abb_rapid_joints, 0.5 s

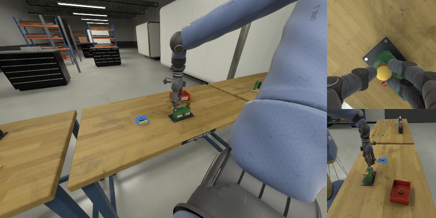R joints 3 135 -11 122 -57 33 -167, 503 -602 118, 1 -1 -100, 40 -92 1, 16, tips 0 -19 176, 15 19 178, -15 19 178. Torso joints 538. Camera 115 -73 476, 59 -62 -52, -73 -69 0
MoveAbsJ [2.7,135.3,-11.4,122.2,-56.9,32.6,-167.3], vmax, fine, tool0;
g_MoveTo 15.6;
Set_thumb [0.0,-18.8,176.3];
Set_index [15.2,19.4,177.9];
Set_middle [-15.2,19.2,177.6];
Set_torso [537.7];

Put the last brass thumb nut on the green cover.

MoveAbsJ [2.4,135.2,-11.9,122.6,-56.2,31.9,-171.2], vmax, fine, tool0;
g_MoveTo 0.8;
Set_thumb [0.0,-4.1,170.4];
Set_index [15.2,7.2,173.6];
Set_middle [-15.2,8.6,174.0];
